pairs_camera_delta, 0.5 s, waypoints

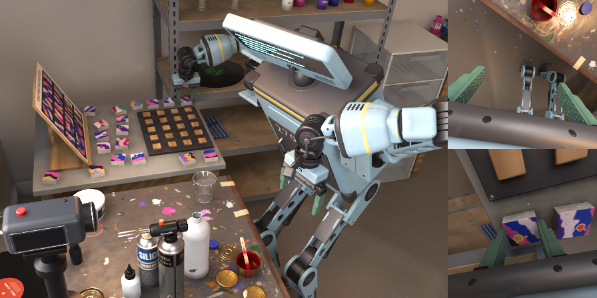R -167 -218 2022, -9 72 69, -96 12 -25, 45. L 201 128 1239, -6 80 59, -60 -50 62, 110. Base. Camera 1026, 5 -81 -58

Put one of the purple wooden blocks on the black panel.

R: position x=-3 y=-18 z=-36 rotation rx=-0.5 ry=+7.5 rz=+5.5 grip=-12 | L: position x=+0 y=+0 z=+0 | base forward=+0 left=+0 turn_left=+0.0
